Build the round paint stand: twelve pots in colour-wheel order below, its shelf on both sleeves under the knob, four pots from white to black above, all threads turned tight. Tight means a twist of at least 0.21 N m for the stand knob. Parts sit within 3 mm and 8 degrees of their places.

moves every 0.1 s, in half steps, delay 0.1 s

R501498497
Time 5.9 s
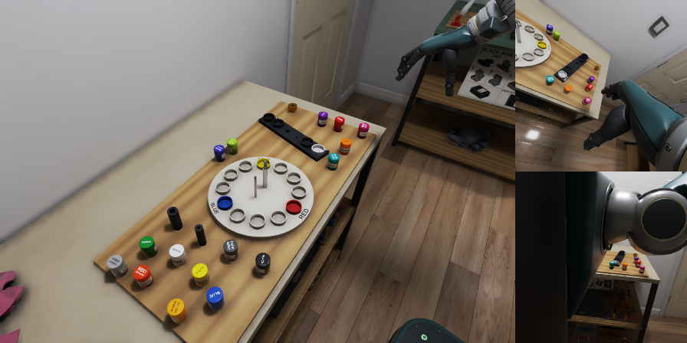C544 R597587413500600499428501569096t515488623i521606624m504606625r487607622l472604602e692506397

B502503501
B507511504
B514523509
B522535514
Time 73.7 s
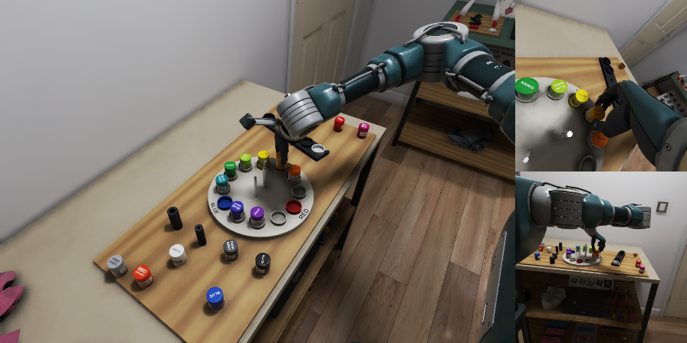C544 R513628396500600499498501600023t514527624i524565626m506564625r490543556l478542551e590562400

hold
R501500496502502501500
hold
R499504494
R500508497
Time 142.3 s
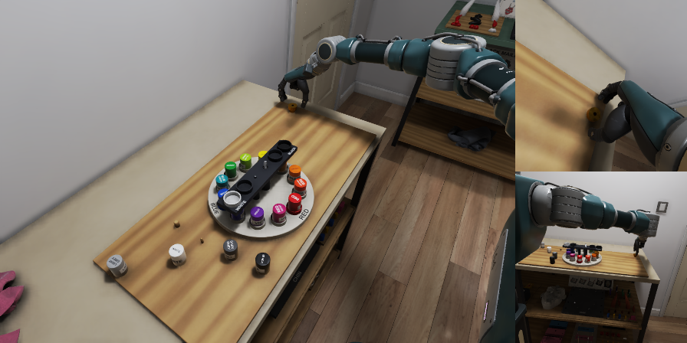C544 R528635473500600500420500560063t515508624i524585625m506585625r490540566l478540559e601568400

hold
hold
R500504497t500505500i500496500m500496500
R500510497t500511500i500490500m500490500
R501514496t500513500i500488500m500488500
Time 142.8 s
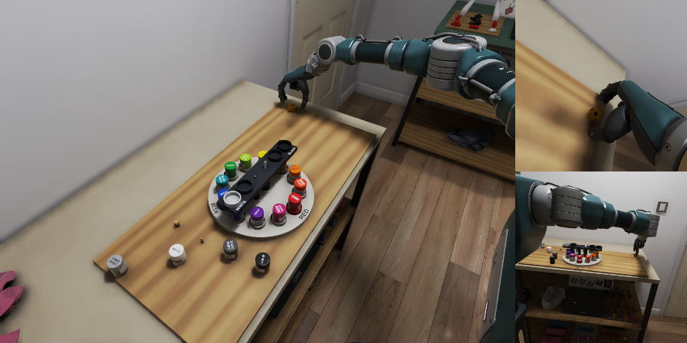C544 R528636473500600500420500560058t515510624i524583625m506583625r490540566l478540559e601568400

R501514496t500511500i500488500m500488500
R501514496t500510500i500488500m500488500
R501512496t500509500i500488500m500489500
Rt500509500i500495500m500494500
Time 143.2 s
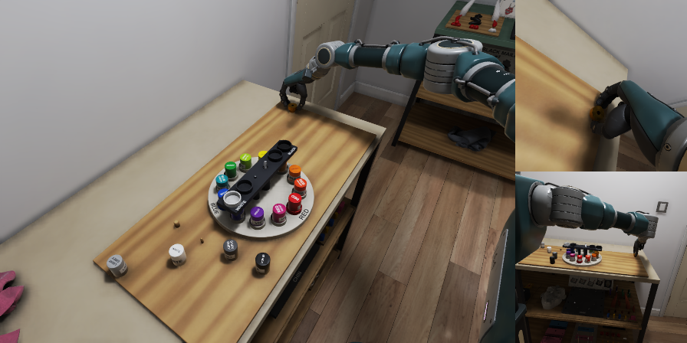C544 R528640473500600500420500560028t515524624i524567626m506567626r490540566l478540559e600570399

R501500496t500502499m500498499
Rt501512496i499495498m500495497r500500498l501500498
Rt502521493i498489496m499490495r500500497
Rt503524492i498488496m499489495l501500497
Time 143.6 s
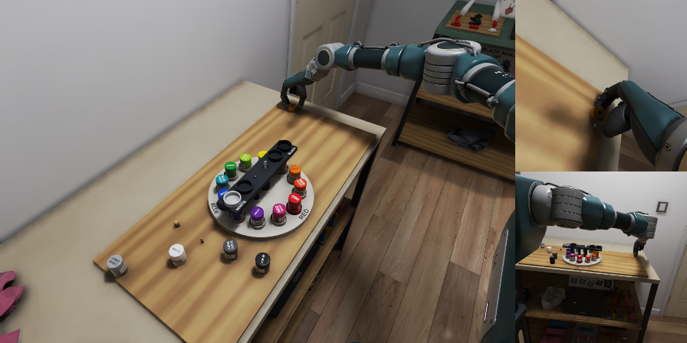C544 R528640473500600500420500560024t515526624i524565625m506565625r490540565l479540558e599570399

Rt502521494m500490497r500500497
Rt502520494m500491497r500500497l500500498
Rr500500497l500500498
R501496496r500500497l500501498
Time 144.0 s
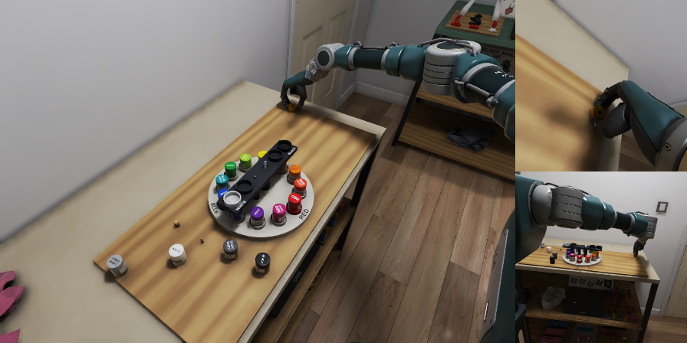C544 R528640473500600500420500560023t515526624i524565625m506564625r490540561l479540556e600570399

R501486496
R500474493r500501497l500501498
R494462474500496500500
R488458449500490500500e533474502
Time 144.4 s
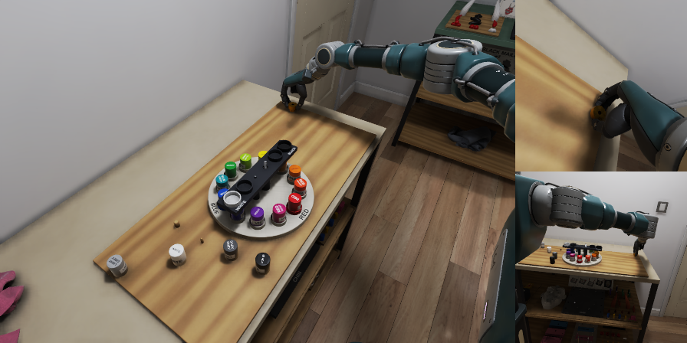C544 R527637473500600500420500560023t515526624i524565625m506564625r490541558l479541553e602568400

R479456420500480500500t502523493i498488496m500490496r499501498l500501498e540472502
R475456402500472500500t502524492i498487496m500489496e543478499
R474460397500464500500e536482499
R473462401499462502500r500502499e527488497
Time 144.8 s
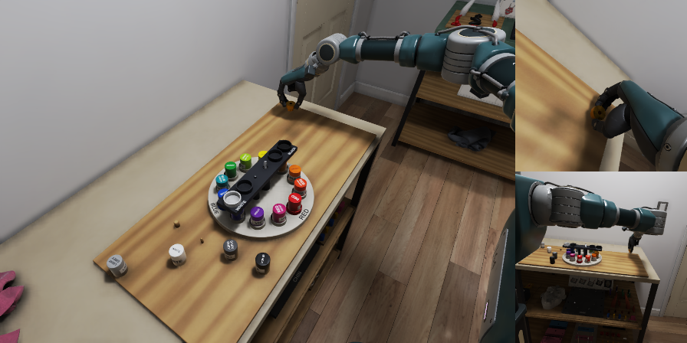C544 R523629457500600500412500547023t515527624i523565625m506564625r490542556l478542551e612563399

R474464407499460502500
R474466410500460500500
R478468412500460500500
R478466415498462499500
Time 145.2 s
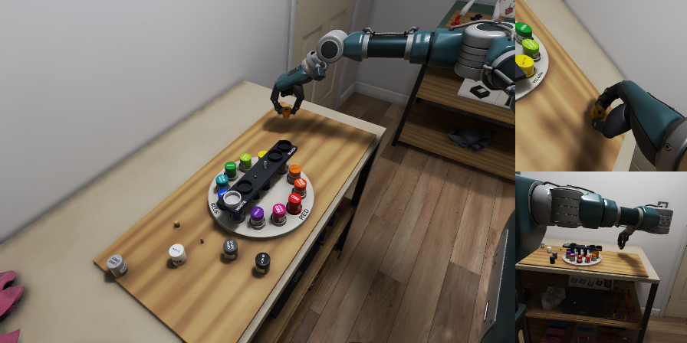C544 R518622438500600500402500520023t515527624i524565625m506564625r490543556l478542551e615561399

R479466417498462499500
R477468416500460500500
R477470416499460502500
R477468416499462502500e482492504
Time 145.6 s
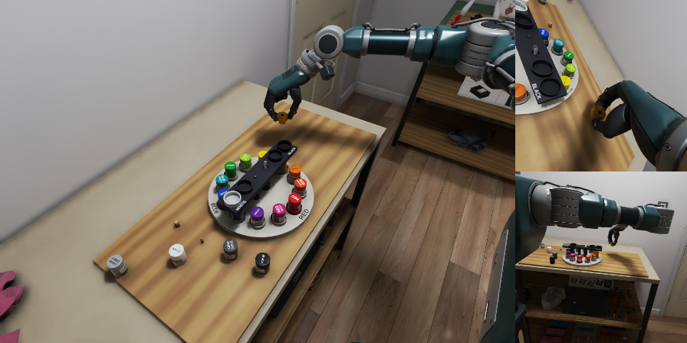C544 R513616421500600500400500492023t515527624i524565625m506564625r490543556l478542551e614561399

R478468415498462499500
R478466412500462500500
R475464405500462500500
R473464401500462500500
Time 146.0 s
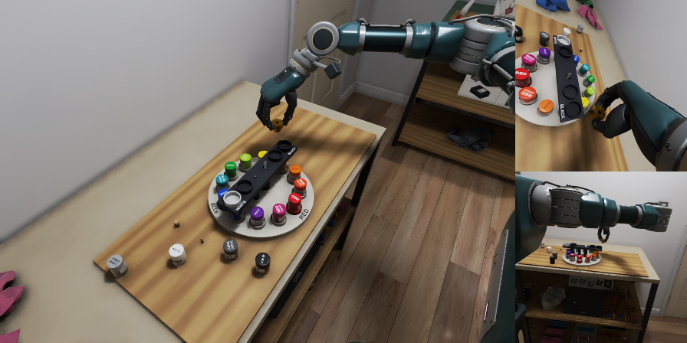C544 R508609404499600500406499466023t515527624i524565625m506564625r490543556l478542551e610559400

R473470398500464500500
R475478402500468500500e460494503
R481502424498480499500
R488526452498490499500
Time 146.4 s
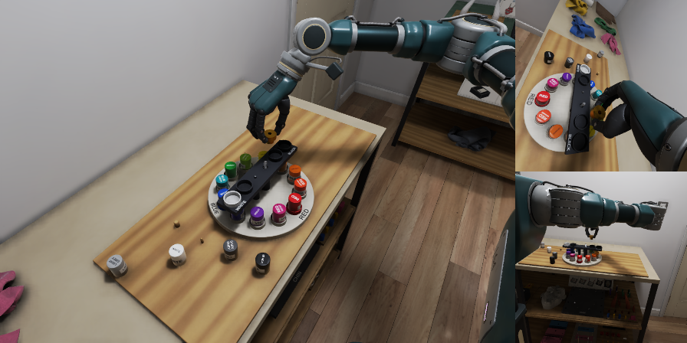C544 R503604384500600500417500444023t515527624i524565625m506564625r490543556l478542551e602558401

R495536476
R500528490
R501518496
R501512498
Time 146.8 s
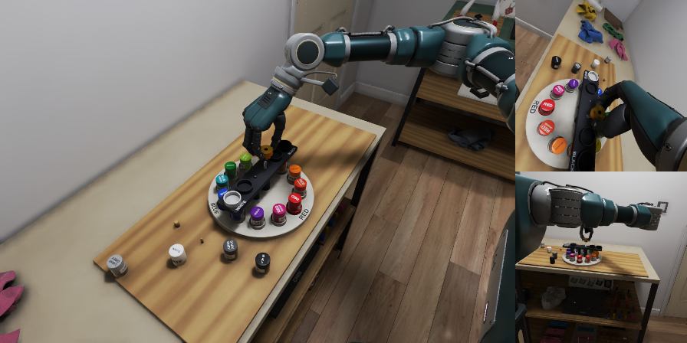C544 R502610380500600499419500442023t515527624i524565625m506564625r490543556l478542551e601561400

hold
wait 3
R501498496
hold
R500500497502500501500
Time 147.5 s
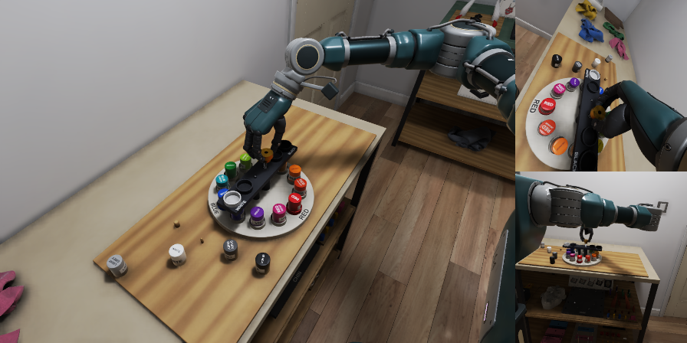C544 R502612380500600499418500442023t515527624i524565625m506564625r490543556l478542551e601561400

R500504497
R500508497
R501510496
R501510496
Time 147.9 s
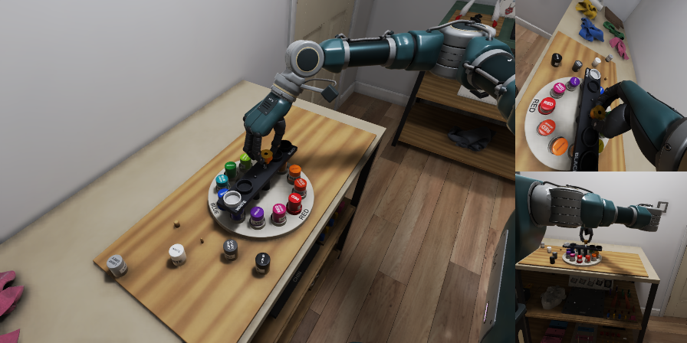C544 R502613380500600500418500442023t515527624i524565625m506564625r490543556l478542551e601562400

R502512497
R501510498
R501510498
R502510497
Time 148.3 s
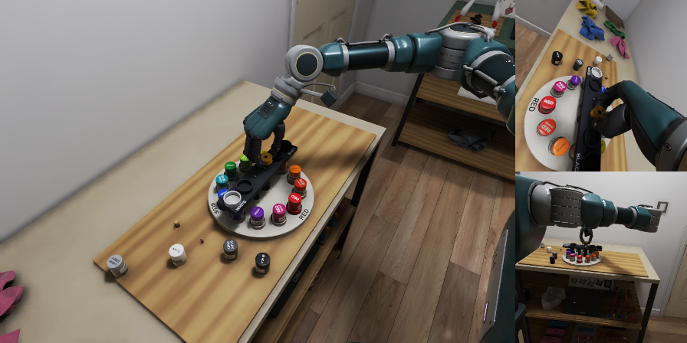C544 R502616380500600500419500442023t515527624i524565625m506564625r490543556l478542551e601563400

hold
hold
R502498497
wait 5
R502498497500506500500t502519495i499489497m499490496
R502500497500518500500t502516496i499490497m499492497
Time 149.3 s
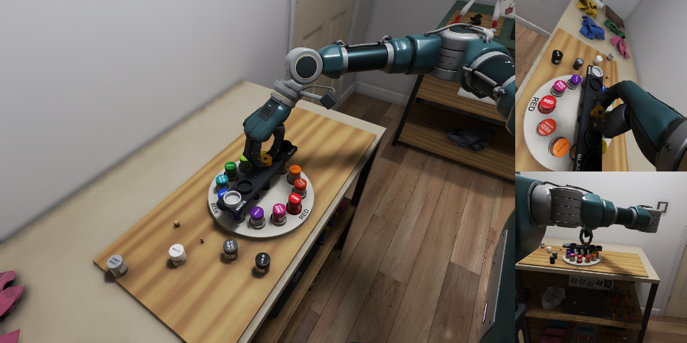C544 R502617380499600500418499442023t515527624i524565625m506564625r490543556l478542551e602563400

R501500498501540498500t502514497i499491498m500493497
R501502498501570498500t502512497i499492498m500494497
R502502497500592500500t502510498i499493498m500495498
R502502497499600502500t502509498
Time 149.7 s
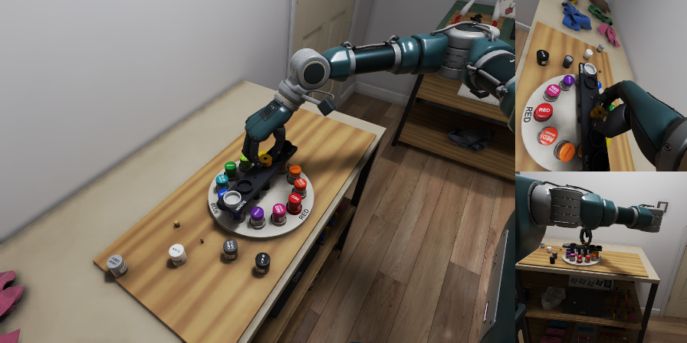C544 R502617380500600500403500475024t515527624i524565625m506565625r490543556l478542551e606561400

R501502498500600500500t502510498m500494498
R500500497500600500500t502511497i498492498m500493498
R500500497500602500500t502512497
R500500497502602501500t502513497
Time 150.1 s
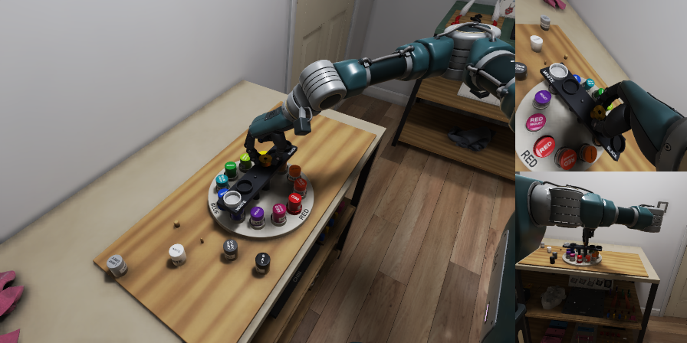C544 R502617380500600499410500543024t515526624i524565625m506564625r490543556l478542551e600564400

R500500497502602501500i499492498
R500502497500600500500
R500502497500600500500
R500500497500602500500
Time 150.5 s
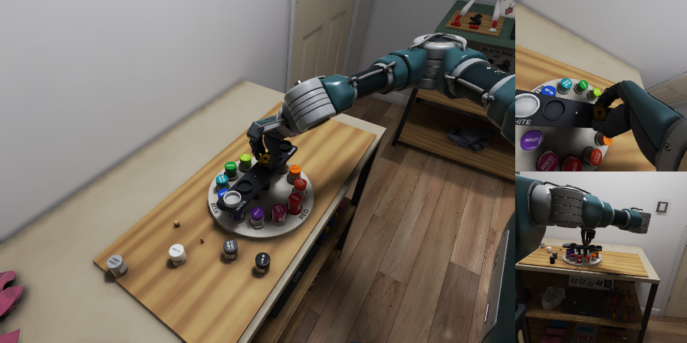C544 R502617380499600499460500591024t515526624i524564625m506564625r490543556l478542551e583569398

R501502496500602500500
R499502494498600499500t503512497i499494498m500496498
R499500494498600499500
R500498497501600498500m500495498
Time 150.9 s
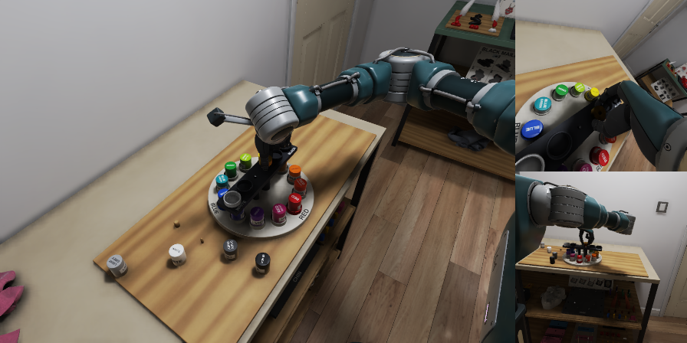C544 R502617380498600499529501596024t514526624i524564625m506564625r490543556l478542551e566563394

R500498497501586498500t504514497i498492498m500493498
R500498497500550500500t504516496i498491498
hold
Rt504515496m500492497
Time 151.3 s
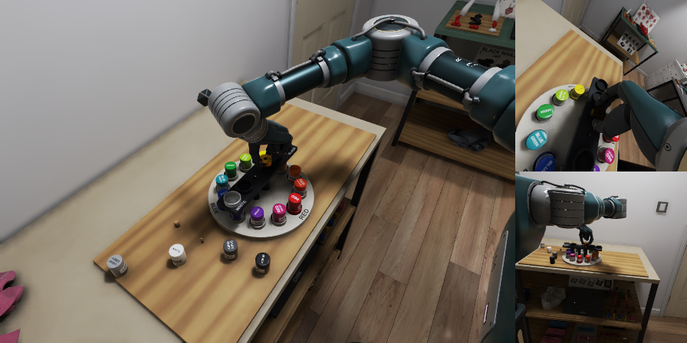C544 R502617380499600501570501571024t514526624i524565625m506565625r490543556l478542551e560556391

Rt504514496m500493497
Rt502509498i499495498m500496498e496486499
R498500499500500497500t500502500i500499500m500499500
R498498499498500496500t500499500i500501500m500501500
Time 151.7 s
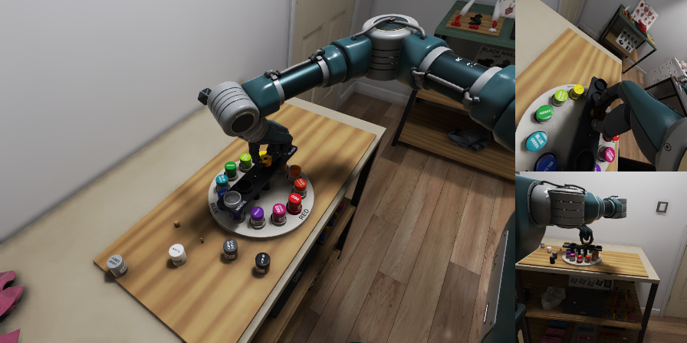C544 R502617380499600500570501571024t515526624i523565625m506564625r490543556l478542551e559554391

Rt500499500i500502500m500502500
R500498497498494499500t500498500i500502500m500502500
R500498497500478500500t500498500i500503500m500503500
R501496496500454503500t501493500i500508500m500509500r500498502l500499502e512450504
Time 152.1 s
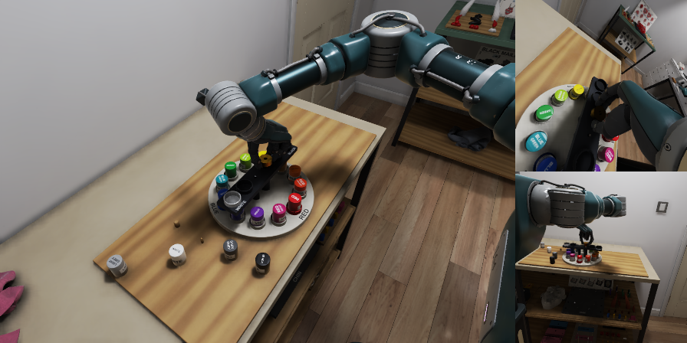C544 R502617380501600499568500574029t514524624i524567626m506567625r490543556l478542551e559554391

R501494496499420502500t501495500m500510500r500499504l500499503
R501492496500394500500m500506500r500498507l501498506
R502494497500384500500l500499504e578476529
R502496497502382501500m500499500r500499503l500500503
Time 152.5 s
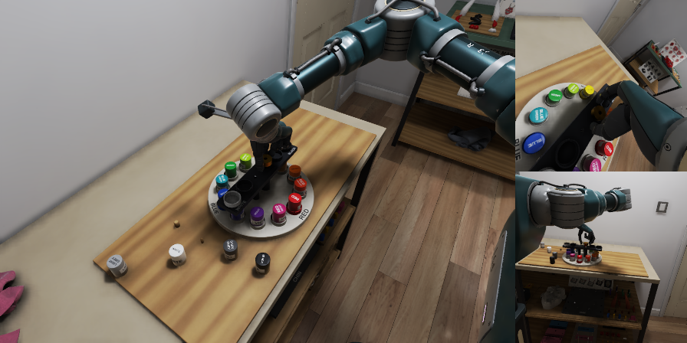C544 R502616380500600499514501599042t515519624i524575626m506576625r490541561l478540555e570544395

R502496497502382501500r500500502l500500502e602490527
R502498497500382500500r500500502
R501500498500382500500r500500502e616500518
R501500498499386502500r500500502l501500501
